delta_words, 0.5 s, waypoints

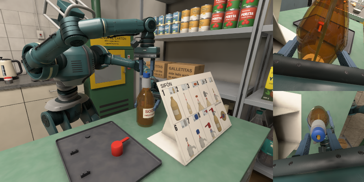R 49 112 659, 0 100 1, -87 0 50, 43. L 47 284 654, -40 25 -88, -91 1 41, 92. Base. Camera 382, 0 29 96, 100 -1 0

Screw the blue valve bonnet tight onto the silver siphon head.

R right 0 ccw 52 close 40 L right 0 tipaway 0 close 10 B500500500
